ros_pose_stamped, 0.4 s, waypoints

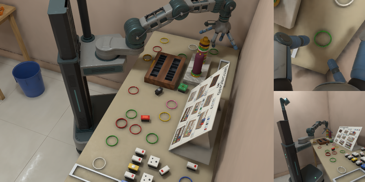R 749 17 92, -1 0 -100, 75 66 -1, 65, tips 0 -42 158, 124 0 138, 0 42 158, -124 0 138. Base. Camera 82 -1279 1134, 8 67 -74, 99 -12 0
pose: {position: {x: 0.7490, y: 0.0167, z: 0.0921}, orientation: {x: -0.413, y: -0.911, z: 0.003, w: 0.002}}
gripper: {position: 0.0648}
thumb: {thumb_x: 0.0000, thumb_y: -0.0420, thumb_z: 0.1575}
index: {index_x: 0.1239, index_y: 0.0000, index_z: 0.1383}
middle: {middle_x: 0.0000, middle_y: 0.0418, middle_z: 0.1576}
ring: {ring_x: -0.1237, ring_y: 0.0000, ring_z: 0.1385}
base: {forward: 0.0000, left: 0.0000, turn_left: 0.000}

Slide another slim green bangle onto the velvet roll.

pose: {position: {x: 0.7498, y: 0.0283, z: 0.0600}, orientation: {x: -0.406, y: -0.914, z: -0.001, w: 0.000}}
gripper: {position: 0.0639}
thumb: {thumb_x: 0.0000, thumb_y: -0.0412, thumb_z: 0.1575}
index: {index_x: 0.1237, index_y: 0.0000, index_z: 0.1384}
middle: {middle_x: 0.0000, middle_y: 0.0399, middle_z: 0.1570}
ring: {ring_x: -0.1240, ring_y: 0.0000, ring_z: 0.1388}
